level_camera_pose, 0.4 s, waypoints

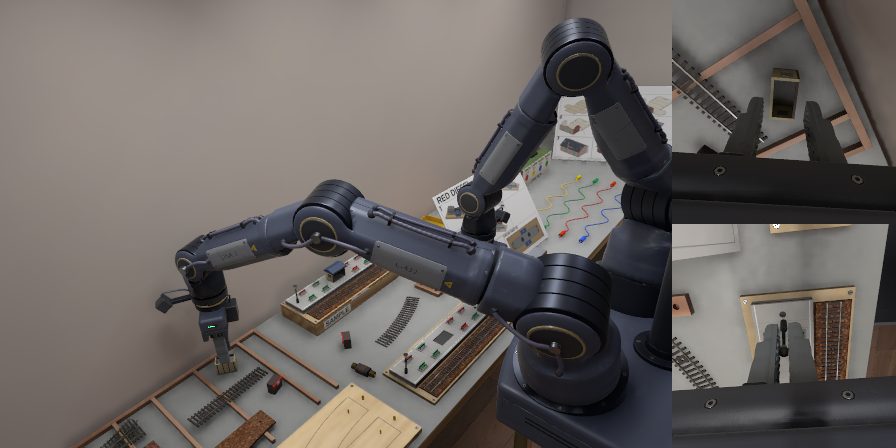R 245 647 891, 0 100 0, 71 0 -70, 7. L -297 668 777, 0 100 0, -18 0 98, 34. Base. Camera 720, -5 46 89, 100 10 0
R561662473500600500571500430007 L426667444500600500482500598034 B500500500

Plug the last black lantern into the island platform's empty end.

R561667473500600500571500430007 L426672444
